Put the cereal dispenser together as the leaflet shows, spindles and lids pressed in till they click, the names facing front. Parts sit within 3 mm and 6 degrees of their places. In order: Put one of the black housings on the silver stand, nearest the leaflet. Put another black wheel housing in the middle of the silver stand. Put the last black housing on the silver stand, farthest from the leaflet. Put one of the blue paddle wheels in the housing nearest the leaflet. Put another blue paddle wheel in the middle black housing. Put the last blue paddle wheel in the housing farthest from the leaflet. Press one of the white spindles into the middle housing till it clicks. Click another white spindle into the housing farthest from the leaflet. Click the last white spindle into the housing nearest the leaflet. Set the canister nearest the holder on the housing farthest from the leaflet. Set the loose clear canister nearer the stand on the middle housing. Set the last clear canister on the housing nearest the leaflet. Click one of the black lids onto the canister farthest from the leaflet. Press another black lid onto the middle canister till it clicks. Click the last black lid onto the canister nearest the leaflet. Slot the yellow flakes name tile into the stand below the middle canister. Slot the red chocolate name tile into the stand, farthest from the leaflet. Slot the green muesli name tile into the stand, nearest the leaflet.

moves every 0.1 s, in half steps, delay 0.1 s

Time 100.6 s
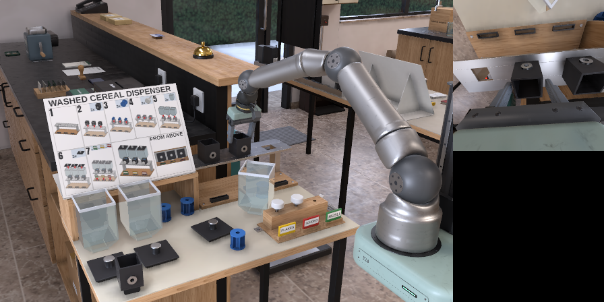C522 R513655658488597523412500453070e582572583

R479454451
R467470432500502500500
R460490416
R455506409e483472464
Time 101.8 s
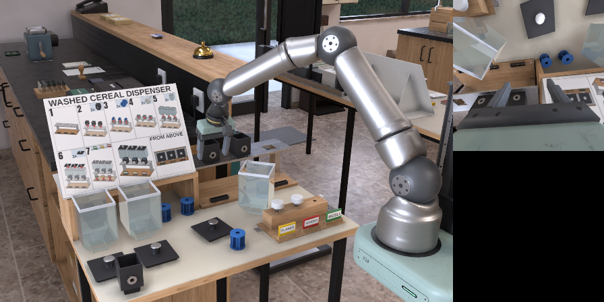C522 R489652606488596524410500456076e570556560

R454518405500502500500e462502466
R454516405
R454518407500502500500
R454518407
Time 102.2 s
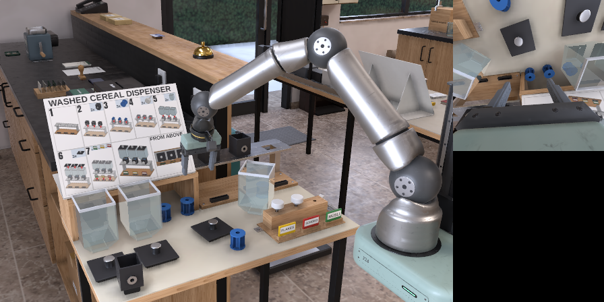C522 R479656586489596524410500457076e562556552

R454518407
R454518405498502500500
R454518405e458520465
R454518407500502500500e458524465
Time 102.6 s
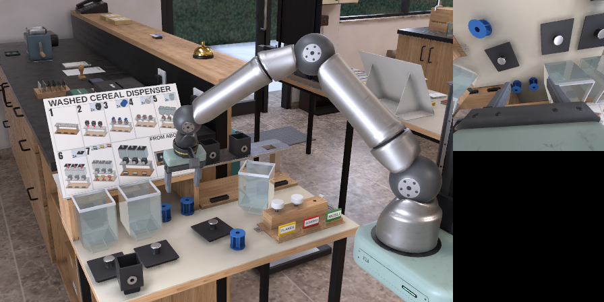C522 R468660565489597524409500458076e553558543

R454516407e459526461
R454518405500502500500e458528457
R454518405e458530455
R454520407e458534455
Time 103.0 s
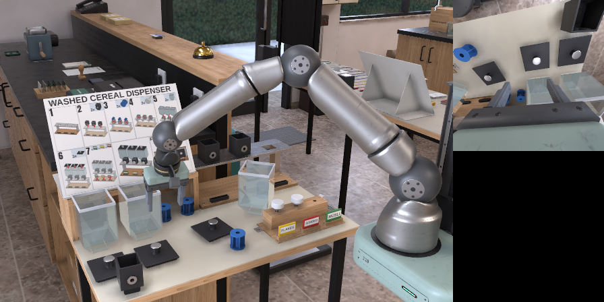C522 R458664544490597524408500460076e543564535

R454520407500502500500e459538453
R455522409e459544451
R457526412500502502500e461548451
R463532423
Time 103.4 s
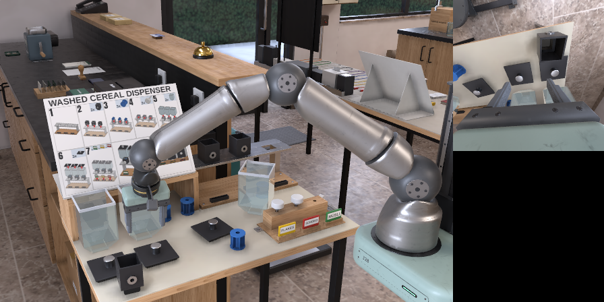C522 R448668524491597524408501461076e534573524

R468536436
R478532457
R487524475
R494512489
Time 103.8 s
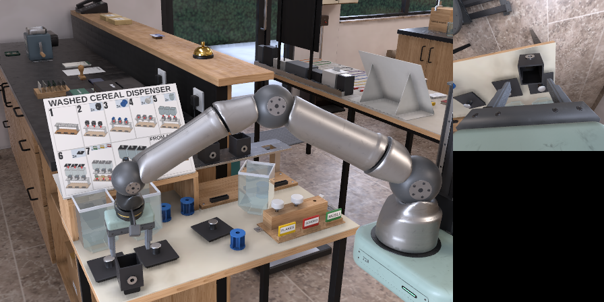C522 R441675510490597524408500462076e527583516

hold
hold
hold
hold
R500508502
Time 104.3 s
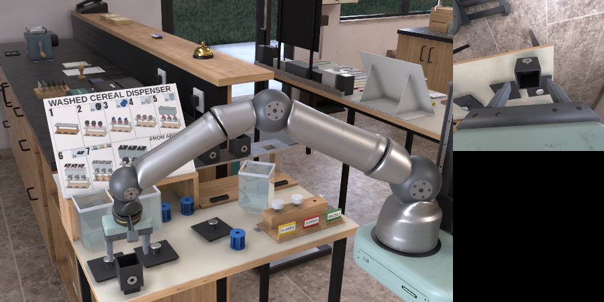C522 R440677508490597524408500462076e526584515

R499516504
R499528504500502500500
R497534505
R497536505
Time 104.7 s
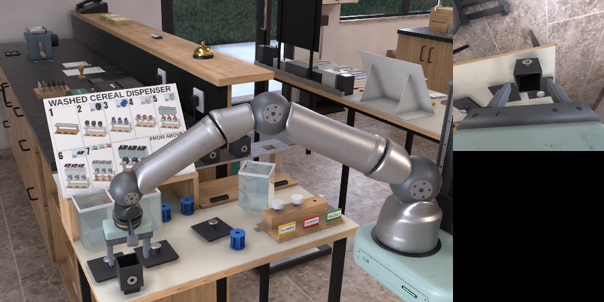C522 R440681509490597524407500462076e526586515

R499530504502500500500
R500522502
R500514500
hold
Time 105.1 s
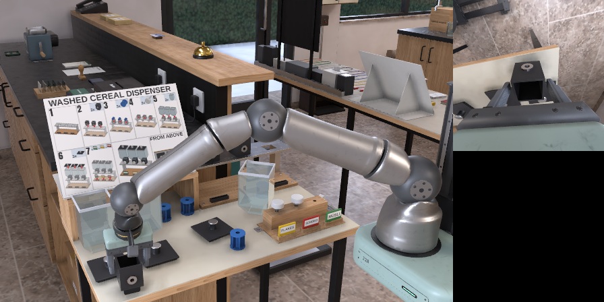C522 R439687510490596525407500462076e524590514

R500500500
R498500500500500500460
R500500500500500500460
R500500500500500500460
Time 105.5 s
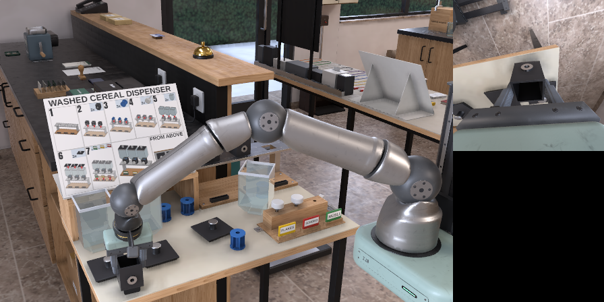C522 R439687510490596525407500462057e524590514

R500500500500500500490
R500500500500500500490
R500500500500500500490
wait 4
R500492500
R502482502
R512470511
R524462521e519458526
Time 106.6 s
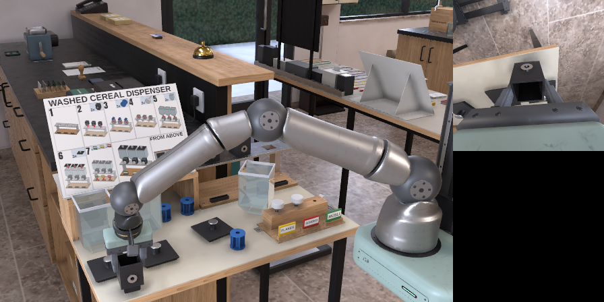C522 R439686510490596525407500462057e524589514

R539458539e531442537
R555460552498498500500
R565460560
R572462568500498498500
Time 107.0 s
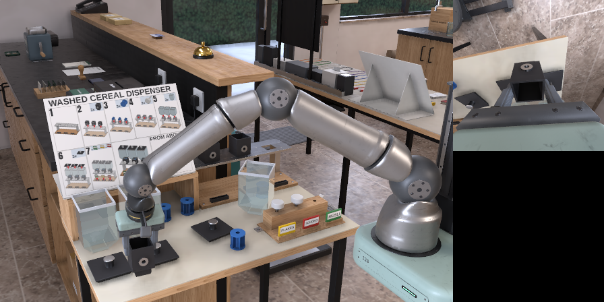C522 R448677518489596524408499462057e531576521

R573464570
R574464568e561438539
R574462568500498500500
R573462570
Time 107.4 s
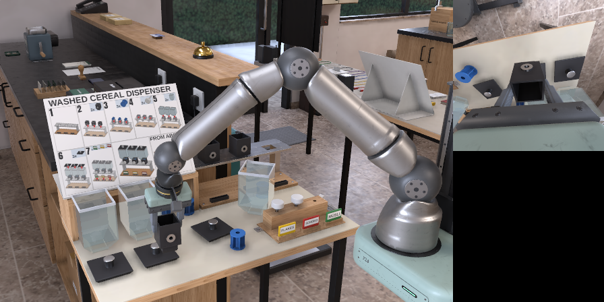C522 R464669533489596524408500461057e544561529

R572462568498498498500
R574464568
R574464568500498500500
R574462568e570462518
